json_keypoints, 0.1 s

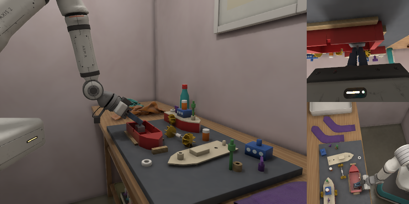R 477 331 76, 68 36 -63, -47 88 0, 5. Camera 612 -436 290, -10 98 -17, 100 9 -2
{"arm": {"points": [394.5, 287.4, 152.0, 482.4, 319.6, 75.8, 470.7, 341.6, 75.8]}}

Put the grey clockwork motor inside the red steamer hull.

{"arm": {"points": [394.6, 287.5, 148.7, 481.3, 321.8, 72.6, 472.0, 339.5, 72.5]}}
